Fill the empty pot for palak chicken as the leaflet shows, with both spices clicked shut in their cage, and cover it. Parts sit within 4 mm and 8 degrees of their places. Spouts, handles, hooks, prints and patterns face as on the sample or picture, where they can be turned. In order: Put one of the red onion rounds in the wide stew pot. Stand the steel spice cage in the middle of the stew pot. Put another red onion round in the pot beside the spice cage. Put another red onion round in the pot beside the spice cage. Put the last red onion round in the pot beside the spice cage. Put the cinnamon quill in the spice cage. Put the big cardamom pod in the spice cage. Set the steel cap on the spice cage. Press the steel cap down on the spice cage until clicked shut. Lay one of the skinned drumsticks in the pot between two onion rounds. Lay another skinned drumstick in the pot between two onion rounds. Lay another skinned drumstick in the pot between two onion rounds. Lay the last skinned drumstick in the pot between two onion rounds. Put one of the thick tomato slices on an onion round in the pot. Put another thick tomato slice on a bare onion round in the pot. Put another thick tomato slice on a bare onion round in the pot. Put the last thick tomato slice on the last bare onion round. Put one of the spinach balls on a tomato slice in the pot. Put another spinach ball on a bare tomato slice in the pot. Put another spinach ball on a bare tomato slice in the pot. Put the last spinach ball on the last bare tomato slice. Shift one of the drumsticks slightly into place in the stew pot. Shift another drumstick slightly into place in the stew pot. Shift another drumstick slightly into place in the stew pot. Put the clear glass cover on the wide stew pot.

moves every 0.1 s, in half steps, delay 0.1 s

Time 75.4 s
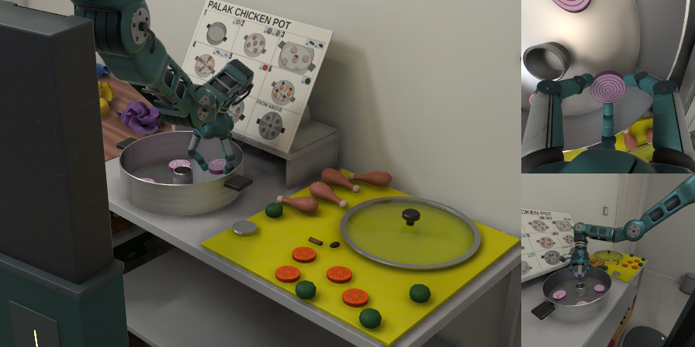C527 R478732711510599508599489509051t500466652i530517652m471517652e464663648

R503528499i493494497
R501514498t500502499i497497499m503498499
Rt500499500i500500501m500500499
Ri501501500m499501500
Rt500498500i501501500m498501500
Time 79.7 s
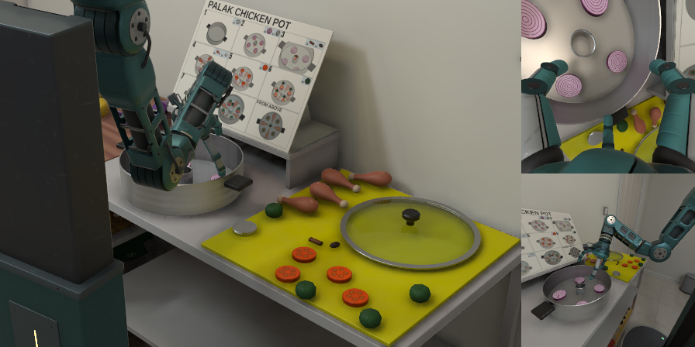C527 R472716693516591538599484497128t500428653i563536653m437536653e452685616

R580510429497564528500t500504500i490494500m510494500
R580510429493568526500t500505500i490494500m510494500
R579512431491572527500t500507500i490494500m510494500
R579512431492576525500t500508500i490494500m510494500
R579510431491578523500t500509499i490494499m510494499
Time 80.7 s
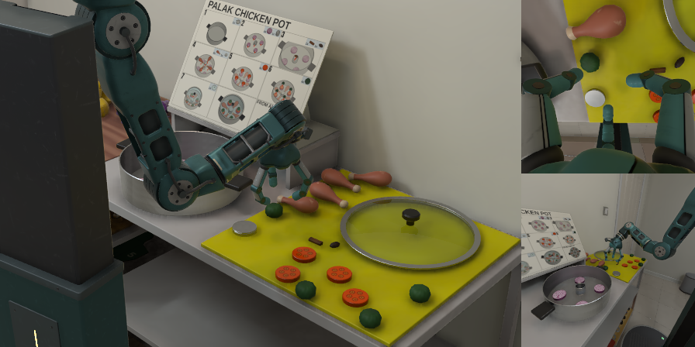C527 R516722653503599510516510402064t500451652i531518643m469518643e461686602

R577510432487562506500t500511488i491495498m509495498
R563508447491546504500t500512489i495497500m505497500
R543506463495530501500t500510493i496498500m504498500
R523502481496516500500t500508497
R507500492t500505499
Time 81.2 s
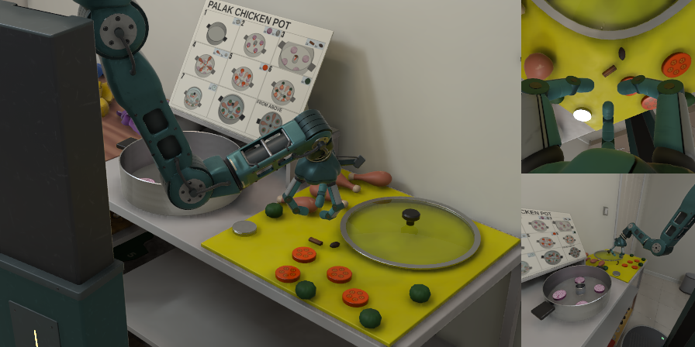C527 R534724637499600501466501406034t500471637i520512637m480512637e468684600

R500500500t500504500
Rt500504500
hold
hold
hold
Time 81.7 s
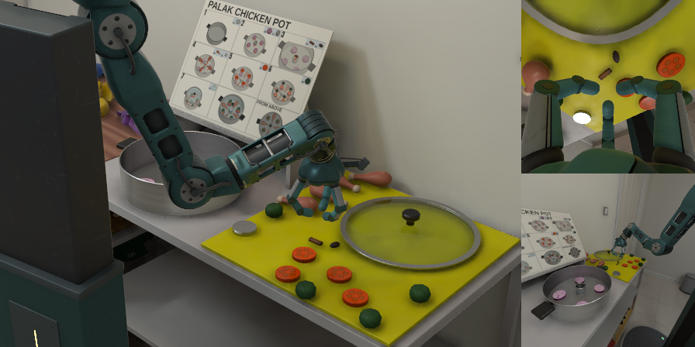C527 R535724637500600500464500407027t500478637i519511637m481511637e468684600

R499518502
R498538499
R498556499
R500566500
R502558501
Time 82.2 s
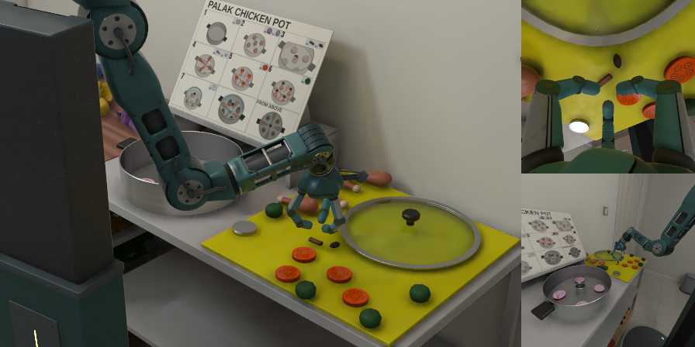C527 R535732636499600500464500407027t500478637i519511637m481511637e467685600

R500542500
R500528500
R500518500
R500508500
R500502500
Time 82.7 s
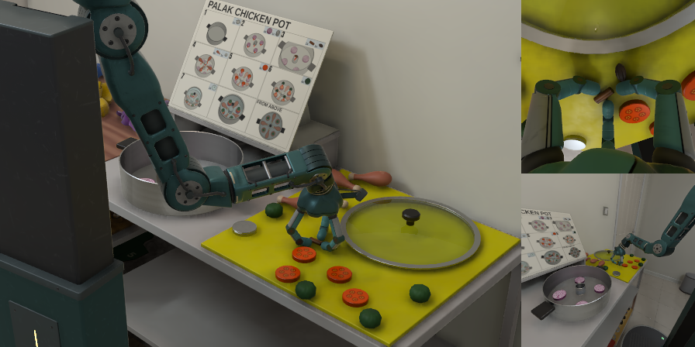C527 R535743637500600500464500407027t500478637i519511637m481511637e466685600

Rt500502500i497499500m503499500
Rt500504500i496497500m504497500
Rt500504500
Rt500504500i496497500m504497500
Rt500504500i496498500m504497500
Rt500504500i496498500m504497500
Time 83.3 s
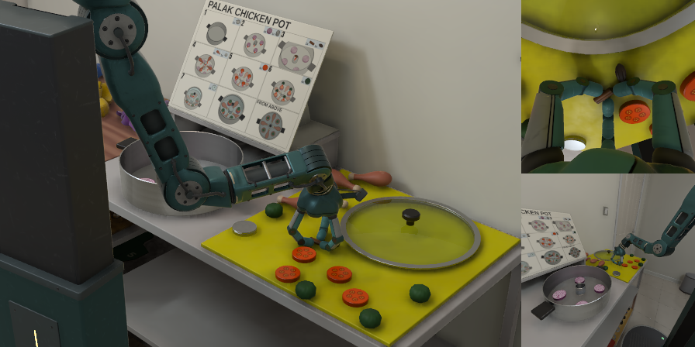C527 R535743637500600500464500407018t500483636i515508636m485508636e466685600

Rt500499500i496497500m502499500
Rt500501498i498499498m502499498
Ri498499498m503498497
Rt500503499m503498498
hold
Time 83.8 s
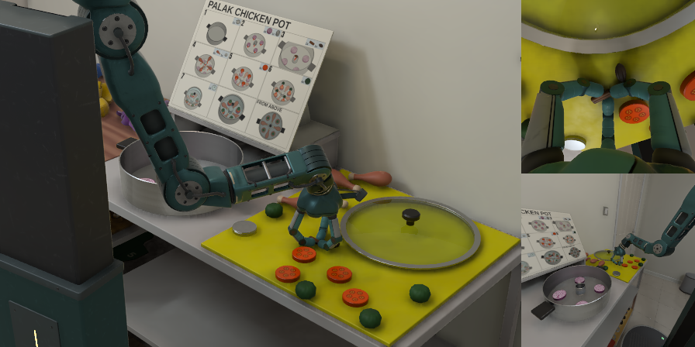C527 R535743636500600500464500407012t500484636i511506636m488507636e466685600

hold
R500484500
R496468502
R480450518
R459442536500496500500
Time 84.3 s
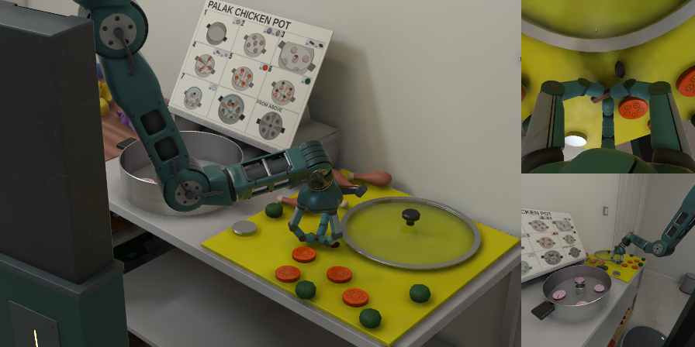C527 R535739637500600500464500407012t500484637i511506636m487507637e466685600

R440454552500490500500
R428470564500486500500
R423480568500484500500i500499500m503497497
R422482570500484500500t500503498m503497497
R422484570501486503500m503497497
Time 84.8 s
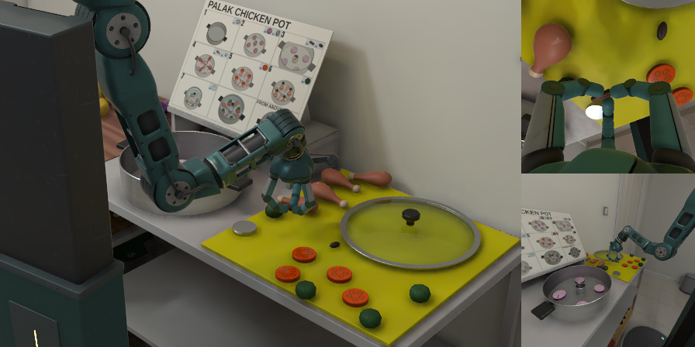C527 R518728651501600500473500404012t500484637i511506636m487507637e458687602

R424484571501486503500m503497498
R422486570500484500500m503497498
R422484570500482500500m503497497
R422484570502478501500m503496497
R422484570502474501500m503496497
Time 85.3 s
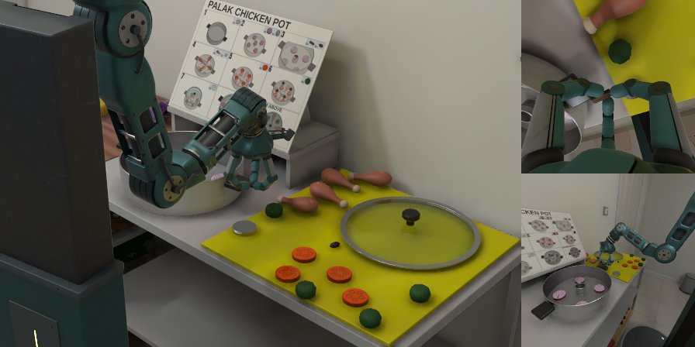C527 R499725669501600499486499401012t500484637i511506636m487507637e453687606

R422484570502472501500i500500501m503497498
R422484570501472503500m503497498
R422484570501480503500m503497498
R423484568500490500500i498499498m503497498
R423484568500500500500
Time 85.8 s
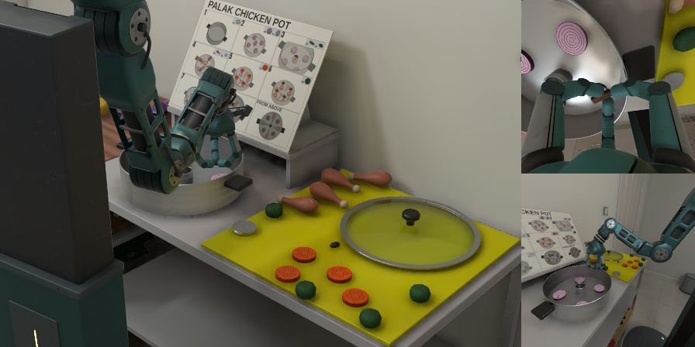C527 R475720690500600500512500401013t500484637i511507637m487507637e451685616

R427486566502506501500
R444488550502506501500i499500500m503497498
R463492534502504501500i500500501m503497498
R482496517m503497498
Ri499499499m503497498
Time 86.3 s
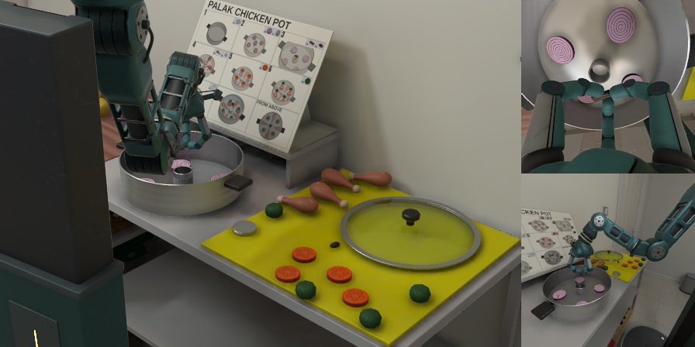C527 R458716705500600500509500400012t500484637i510506636m487507637e447681627

hold
hold
Ri501500500m503497497
Rm503497497
Rm503497497
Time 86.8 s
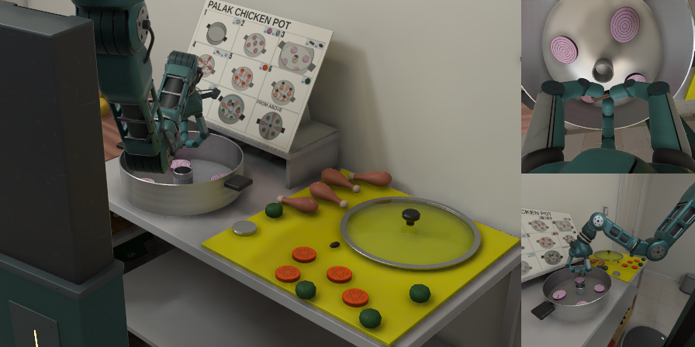C527 R458716706500600500509500400012t500484637i510506635m487507637e447681627

Ri499499499m503497498
R500502500
R497516501500502500500
R496532500
R496550500500502500500i500500501m503497498
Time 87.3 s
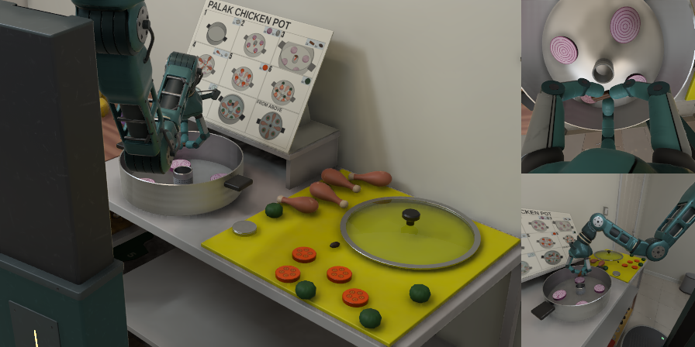C527 R457718706500600500509500400012t500484636i510506635m487507637e447681627

R496560502500504500500
R499552502
R500536500i499499499m503497498
R500524500
R500518500t500502499m503498498
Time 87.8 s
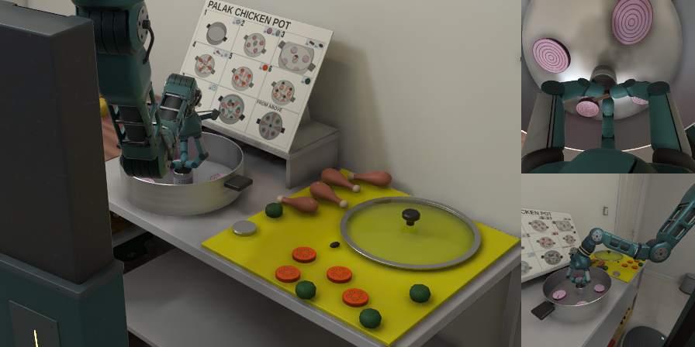C527 R457731706500600500506500400012t500484636i510506636m487507637e446682624

R500510500t500501499i500500501m501499499
Rt500499500i501501501m499500500
Rt500498500i502501500m499501500
Rt500497500i502501500m498501500
Rt500497500i503502500m497502500
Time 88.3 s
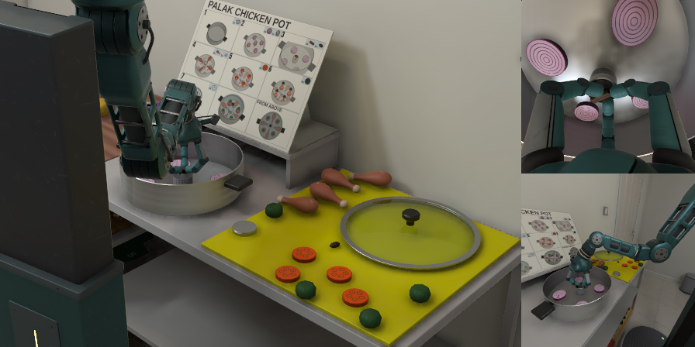C527 R457733706500600500506500400013t500483637i511506636m487508637e446683624

Rt500497500i506503500m496502500
Rt500499500i505503500
hold
hold
hold
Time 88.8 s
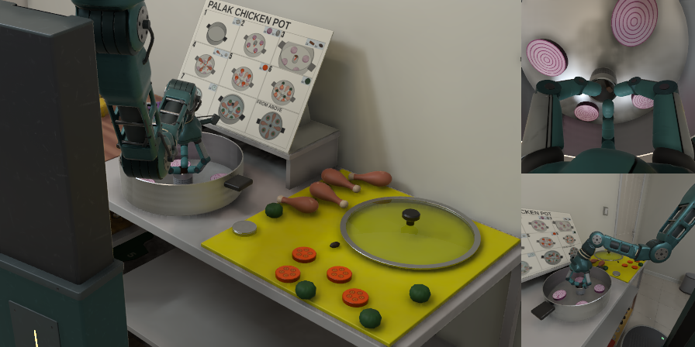C527 R457733706500600500506500400023t500480637i516510636m483510637e446683624

hold
hold
hold
R501484498
R503468495500498500500
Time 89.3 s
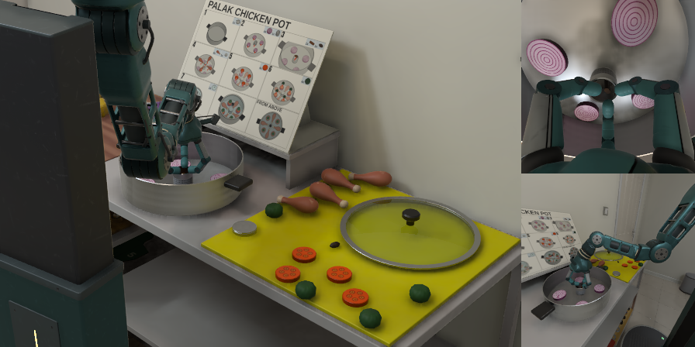C527 R457733706500600500506500400023t500480637i517510636m482510637e446683624

R519454484500490500500
R539448467500482500500t500499500i501501501
R559458449500486500500
R572476439i501501500
R578488433497506501500
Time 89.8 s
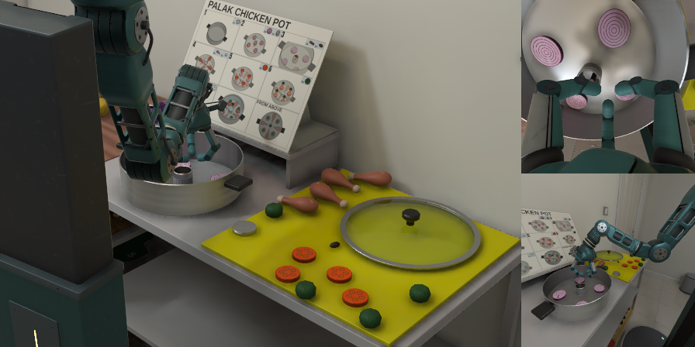C527 R465722699500600501516501401024t500480636i518510637m482510637e449684621

R580492434498514499500
R577494435498522499500
R577494435498526499500
R578492433500524500500
R578494433500520500500
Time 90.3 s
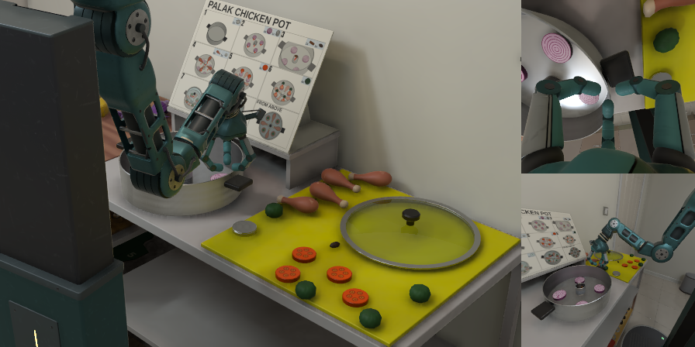C527 R486719681500600500501500400025t500479636i518510636m482510637e453686612

R578496433498516499500
R580496434498512499500
R579496436498510499500
R579498436498510499500
R578500433498512499500
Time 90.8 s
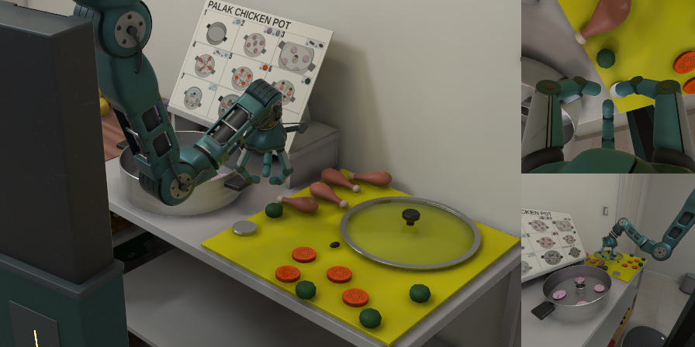C527 R508718662500600500486500401025t500479636i518510636m482510637e459686606

R578502433500512500500
R577508435500510500500
R577514435498510499500
R575520438498510499500
R570526442498510499500
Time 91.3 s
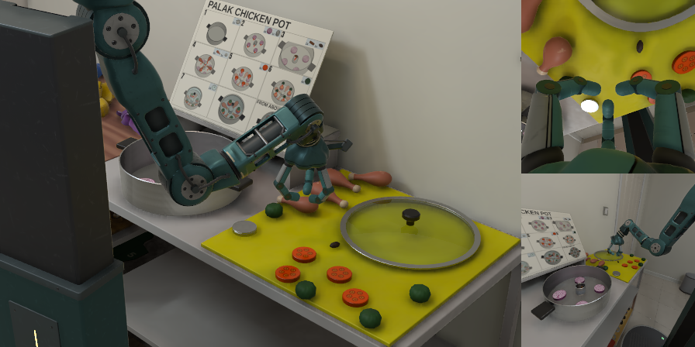C527 R530720644499600500476500403025t500479636i518510636m482510637e468684603

R553526455498508499500
R534518471
R516510486501502498500
hold
hold
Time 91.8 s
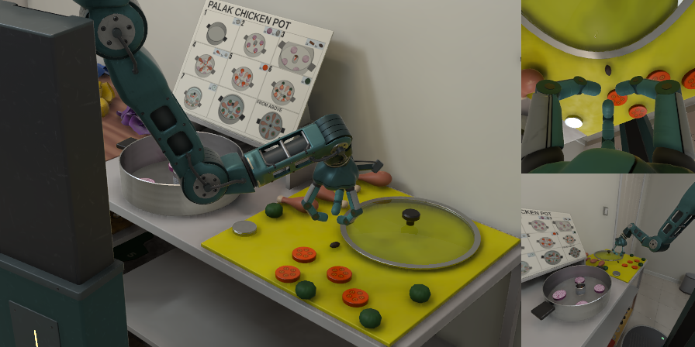C527 R543725633500600500471500404025t500479636i518511636m482510637e475681600

hold
hold
hold
R500516500
R500536500
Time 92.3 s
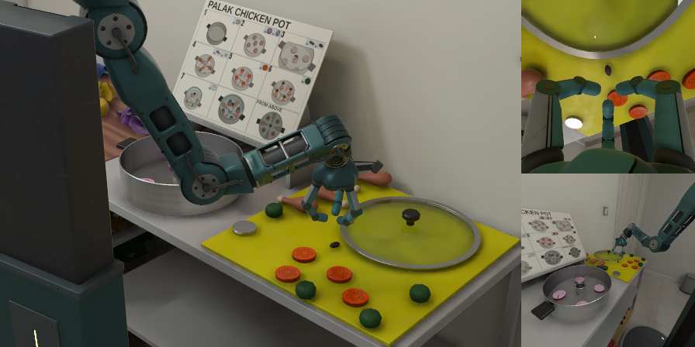C527 R543725634500600500470500405025t500479636i518511636m482510637e475682600

R499554502
R499562502
R498554499
R498540499
R500528500
